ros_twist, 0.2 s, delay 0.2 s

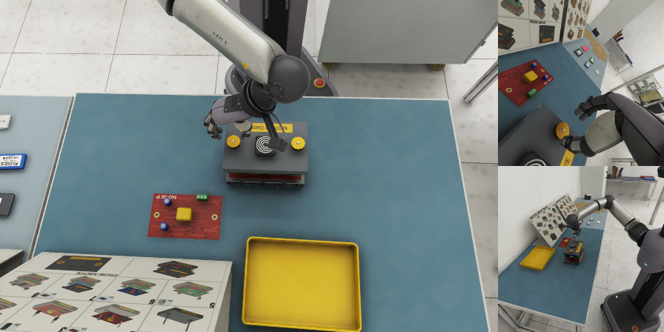R 414 -381 156, 0 0 -100, -58 -81 0, 36, tips 12 15 105, 20 63 105, 5 63 105, -9 34 56. Base. Camera 717 -472 775, -34 13 -93, 47 88 -5

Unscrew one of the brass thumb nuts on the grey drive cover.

twist: {linear: {x: -0.002, y: 0.006, z: -0.074}, angular: {x: 0.00, y: 0.00, z: 0.00}}
gripper: {position: 0.036}
thumb: {thumb_x: 0.000, thumb_y: 0.000, thumb_z: 0.000}
index: {index_x: 0.000, index_y: 0.000, index_z: 0.000}
middle: {middle_x: 0.000, middle_y: 0.000, middle_z: 0.000}
ring: {ring_x: 0.000, ring_y: 0.000, ring_z: 0.000}
cmd_vel: {linear: {x: 0.000, y: 0.000}, angular: {z: 0.00}}
